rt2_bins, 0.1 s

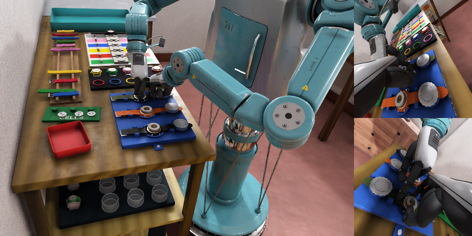R 397 -118 826, 0 0 -100, 41 91 0, 15, tips 17 25 106, 17 67 107, 6 44 72. L 364 -46 827, 1 -4 -100, -19 98 -4, 0, tips 33 -78 94, 29 -110 121, 5 -40 64. Base. Camera 735 594 1297, -47 -67 -57, -86 51 11

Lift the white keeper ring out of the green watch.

0 128 128 128 128 128 128 254 128 128 128 128 128 128 128 128 128 128 128 128 128 128 128 255 128 128 128 128 128 128 128 128 128 128 128 128
